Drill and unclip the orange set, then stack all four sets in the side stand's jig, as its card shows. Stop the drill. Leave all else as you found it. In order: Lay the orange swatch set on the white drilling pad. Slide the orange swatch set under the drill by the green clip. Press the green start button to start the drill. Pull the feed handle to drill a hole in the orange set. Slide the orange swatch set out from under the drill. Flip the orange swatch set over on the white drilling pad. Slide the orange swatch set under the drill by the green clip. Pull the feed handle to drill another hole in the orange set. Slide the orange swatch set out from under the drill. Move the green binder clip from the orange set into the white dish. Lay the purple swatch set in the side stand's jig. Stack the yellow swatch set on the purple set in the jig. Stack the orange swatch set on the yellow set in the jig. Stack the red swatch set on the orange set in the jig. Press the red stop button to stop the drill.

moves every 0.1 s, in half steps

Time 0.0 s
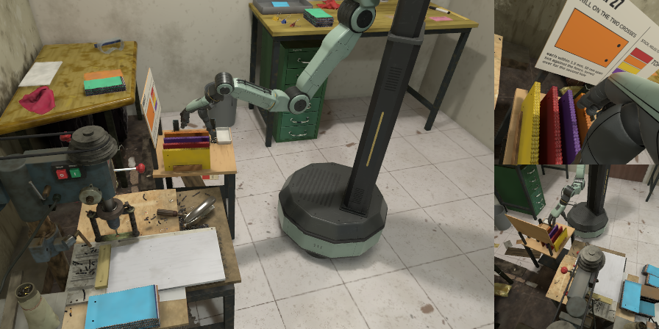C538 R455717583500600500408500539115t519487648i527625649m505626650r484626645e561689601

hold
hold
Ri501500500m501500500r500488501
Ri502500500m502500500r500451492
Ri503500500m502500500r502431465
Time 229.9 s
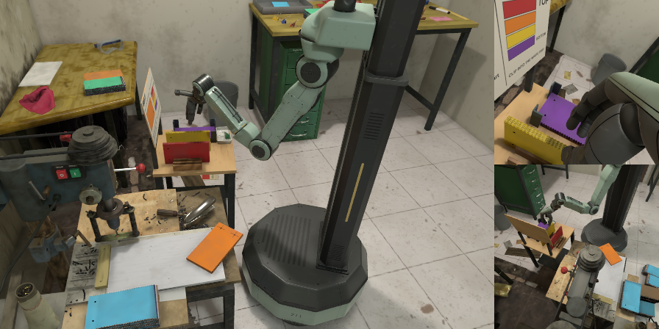C538 R444721607482598495488503599024t519534648i530578650m508578649r487548579e526711545

R474564513508498471500
R474570513509498470500
R482560509508500481500
R492544503504500492500
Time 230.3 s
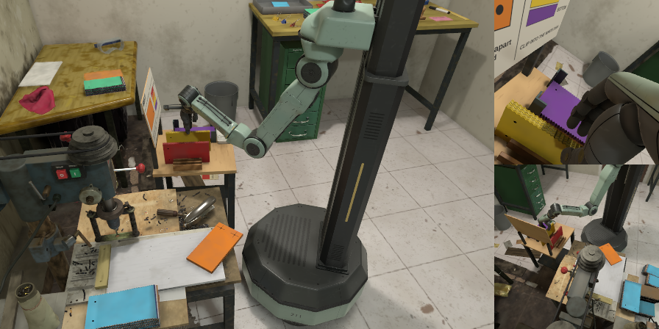C538 R440735610500600500488500599027t519533648i530579650m508579649r487548579e520709546

R498532501
R500526500
R500516500
hold
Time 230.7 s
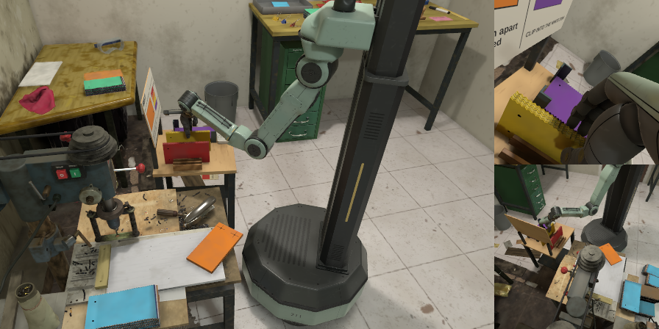C538 R440740610500600500488500599027t519533648i530579650m508579649r487548579e522710545

hold
hold
hold
hold
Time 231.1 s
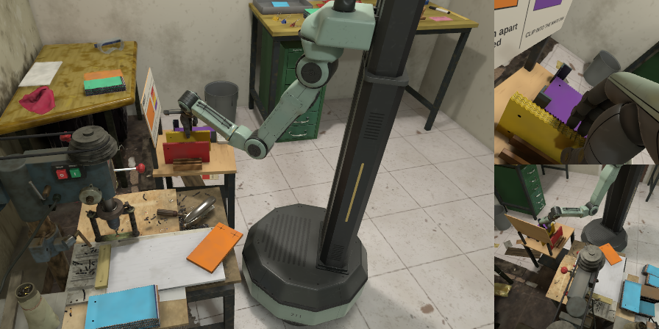C538 R440740610500600500488500599027t519533648i530579650m508579649r487548579e522710545

Rt500504500i500498500m500497500
R500500500500502500500t500505500i500496500m500496500
Rt500505500m500496500
Rt500504500i500496500m500496500
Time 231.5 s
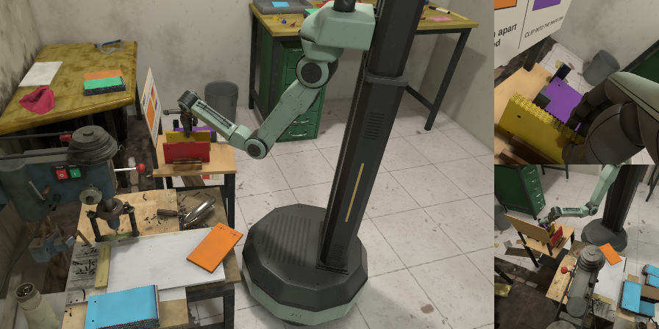C538 R440740610500600500489500599018t519538648i530575650m508575649r487548579e521709545

Rt500503500i500496500m500496500
Rt500503500i500496500m500496500
R500498500t500504500i500496500m500496500
Rt500499500i500496500m500495500
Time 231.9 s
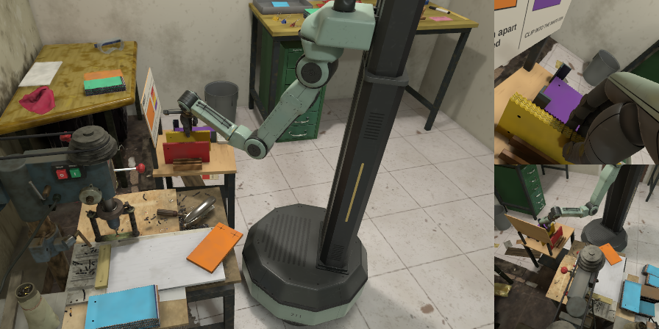C538 R440740610500600500489500599012t519540649i531571650m508571650r487548579e521709545

Rt500501500i500501500m500499500
Rt501512497i499496499m499496498r500500499
Rt503524492i498491497m499492496r500500497
Rt503530488i498486495m499487493r500500496
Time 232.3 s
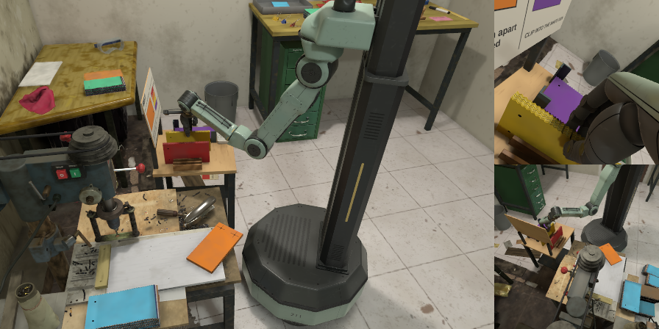C538 R440740610500600500488500599008t520543648i530570650m508570650r487548577e521709545

Ri498486494m499486493r500500496
Ri498485494m499485493r500500497
Rr500500497
Rr500501497
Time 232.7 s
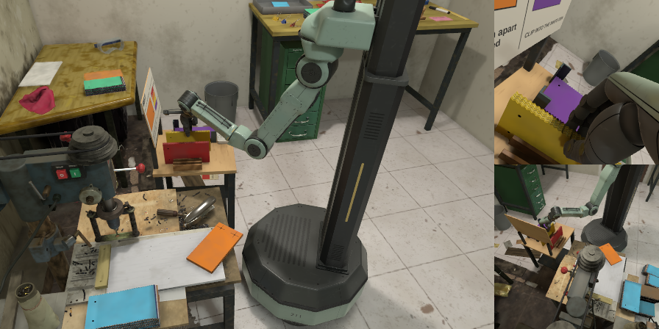C538 R440740610500600500489500599007t519543648i531569649m508570650r487548573e521709545

R500494500t503526490i498487495m499487494r500501497
R500480500t503524491i498488496r500501497
R500462500t502523491m499488494r500501497
R500446500
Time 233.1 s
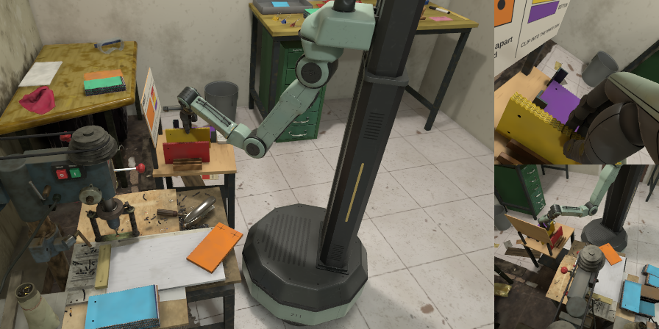C538 R440734610500600500489500599007t520543648i531569650m509570650r487550569e520709545

R502436509496500498500t502522492i498489496m498489495r500501498
R501432537485498497500r500502499
R499440567474498495500t502521492m499489495
R498452588468500492500
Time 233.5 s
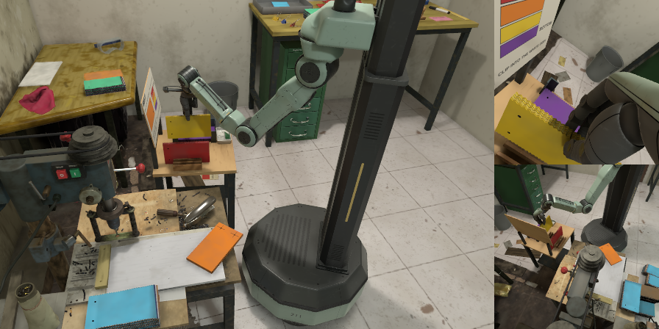C538 R440721619502599486488514598007t519543648i531569650m508570650r487552567e512702555

R500462597469500489500
R501476593475502487500
R500492578482502486500
R500502556490502490500
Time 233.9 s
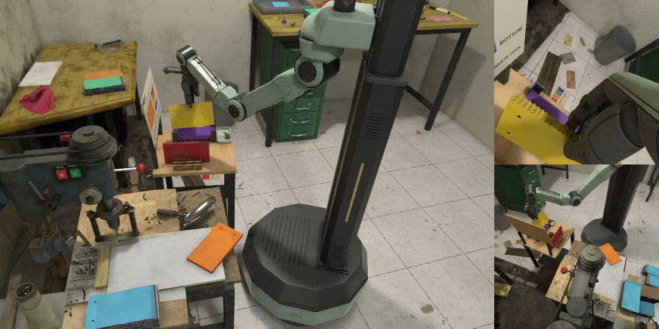C538 R441717637512594468491533594008t520543648i531569650m508570650r487552568e503685575

R501504534497502492500
R501502514
hold
hold
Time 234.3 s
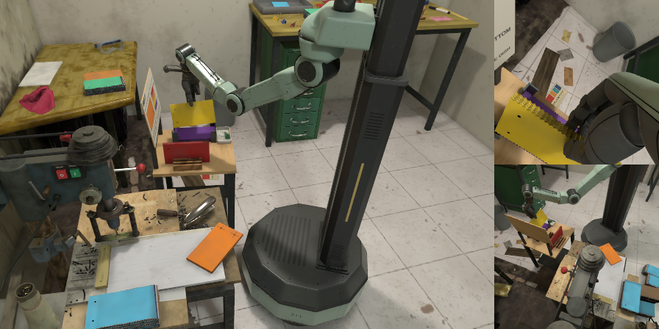C538 R441717641514593467493534594008t520543648i531569650m508570650r487552568e502680578

hold
hold
R500500500
hold
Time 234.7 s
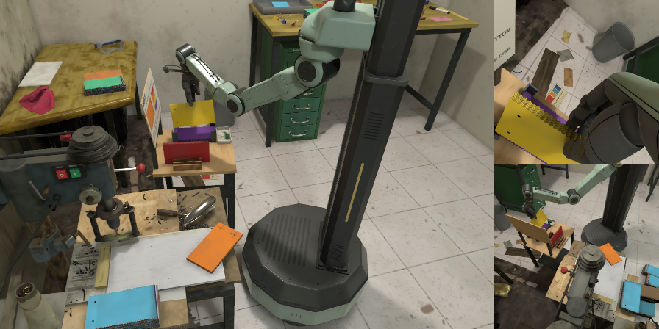C538 R441717641514594467493534594008t520543648i531569650m508570650r487552568e502681578

hold
hold
hold
hold
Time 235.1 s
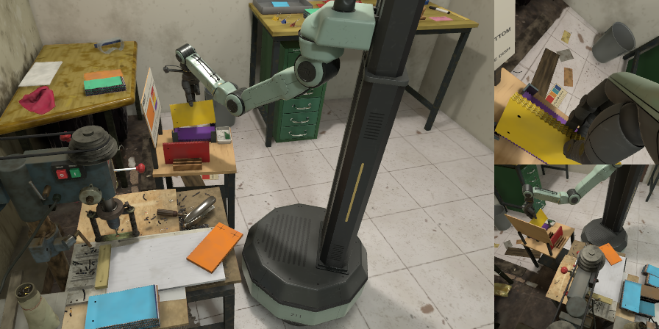C538 R441717641514594467493534594008t520543648i531569650m508570650r487552568e502681578

hold
hold
hold
hold
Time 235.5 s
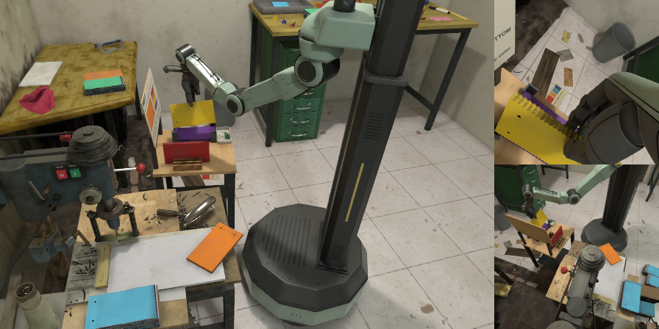C538 R441717641514594467493534594008t520543648i531569650m508570650r487552568e502681578

hold
R499508498
R499518498503500500500
R499522498t502520493
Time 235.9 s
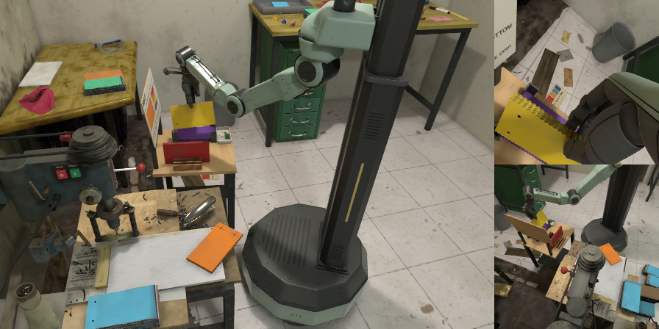C538 R441720640514594468493533594008t520543648i531569650m508570650r487552568e502682577

R499520498
R496516498
R494514499500502503500
R497510500499502506500
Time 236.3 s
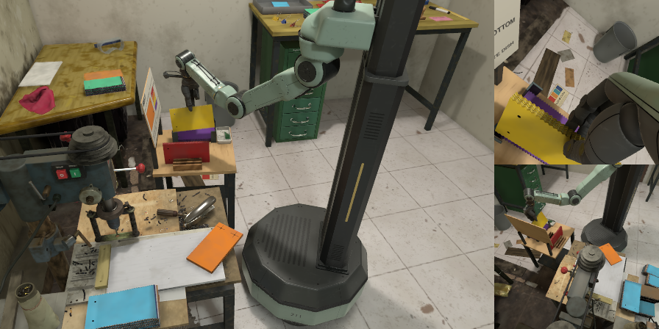C538 R440724640512594468493533594008t519543648i531569650m508570650r487552568e502683577

R504508499499500508500
R511510501499500511500
R516514500497500512500
R513518497497500510500
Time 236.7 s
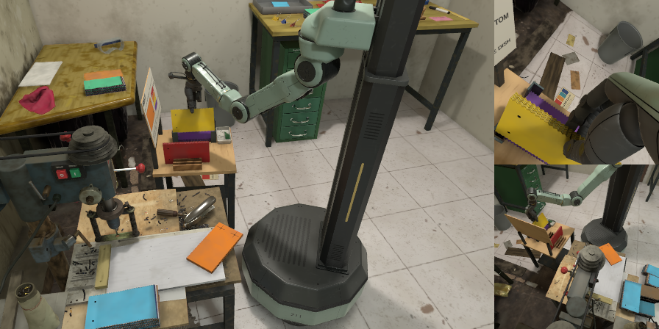C538 R442726640505594467491533594008t519543648i531569650m508570650r487552568e507687576

R508522494
R503524495
R500526497
R500526497
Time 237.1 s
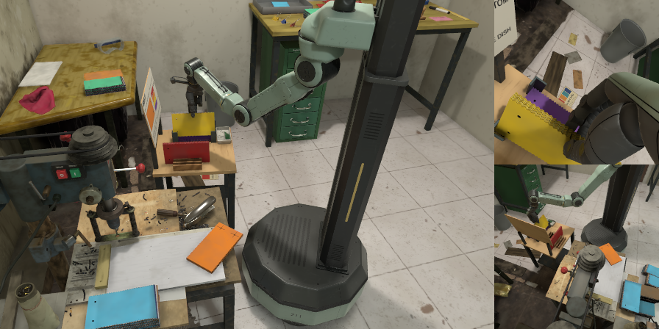C538 R443732639504594467490533594008t519543648i531569650m508570650r487552568e509690574

R502524493
R501514492
R502504493
R502500496
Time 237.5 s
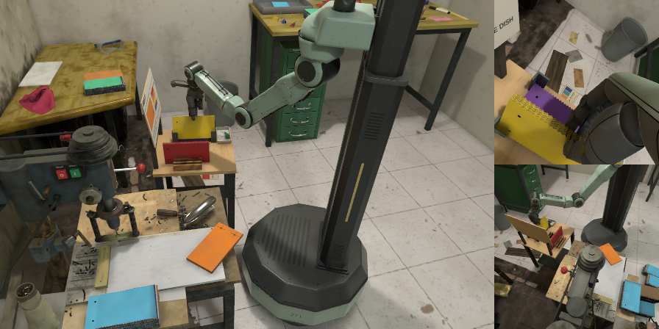C538 R443735638504594467490533594008t520543648i531569650m508570650r487552568e510692573

hold
hold
hold
hold
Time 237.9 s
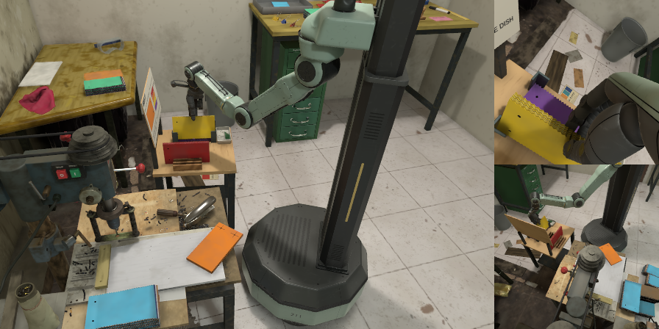C538 R443735638504594467490533594008t519543648i531569650m508569650r487552568e511692573

hold
hold
hold
hold
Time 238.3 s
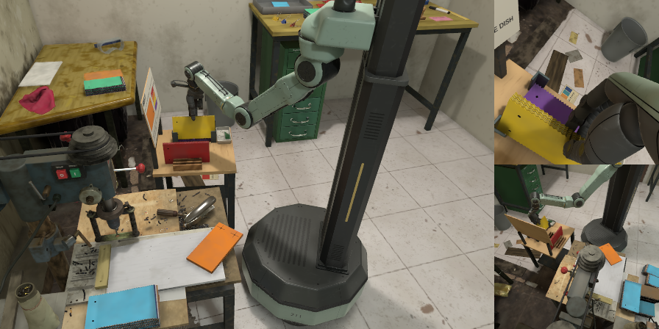C538 R443735638504594467490533594008t519543648i531569650m508569650r487552568e511692573

hold
hold
hold
hold
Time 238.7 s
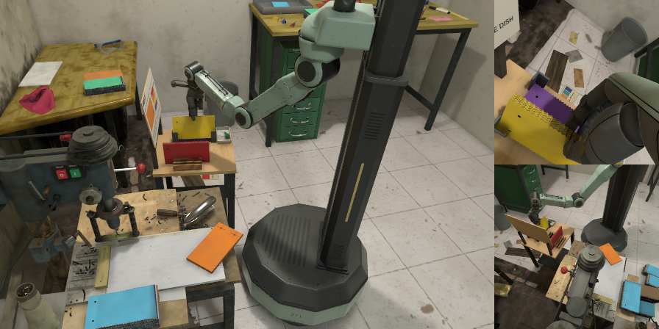C538 R443735638504594467490533594008t519543648i531569650m508569650r487552568e511692573

R498504507t501515495i498492497m499492496
R497506515t500504499i500498499m500498499
R498510520497498500500t500499500i500501500m500501500
R498512520
